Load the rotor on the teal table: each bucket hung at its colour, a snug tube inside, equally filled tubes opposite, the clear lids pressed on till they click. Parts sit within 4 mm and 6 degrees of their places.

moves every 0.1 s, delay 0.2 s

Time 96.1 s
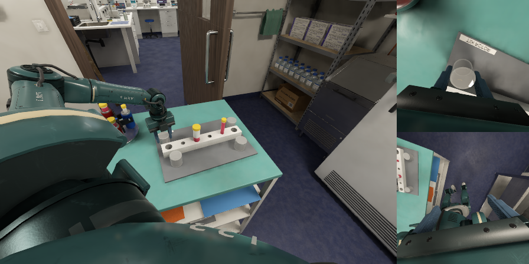C543 R579503253500600500575500433110e591477184 L459631374499600500586501551049e411542328 E542543

L486461508500498500500
L478462513500497500500
L471466517500497500500
L465470520499497501500
L461473522500496501500
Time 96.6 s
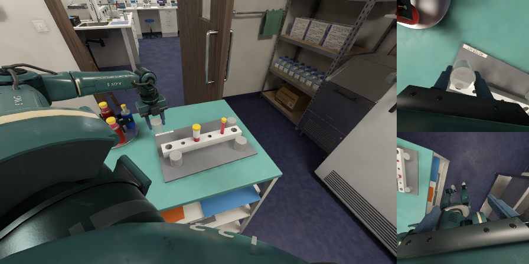C543 R579503253500600500575500433110e591477184 L452612379500600501584500554049e405542323 E542543

L459476524500495500500
L458479524500495500500
L457481525500495501500
L457483525501495501500
L458486525501496501500
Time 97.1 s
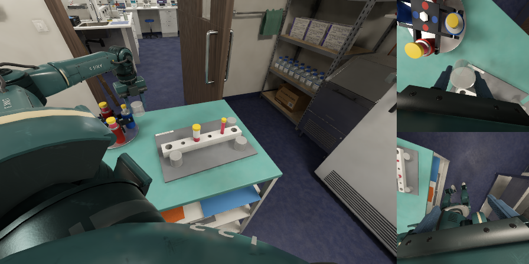C543 R579503253500600500575500433110e591477184 L431599390500600500580500560049e403541321 E542543

L461490523501497501500
L471498518500498501500
L481505511500498501500
L491505506
L497502502
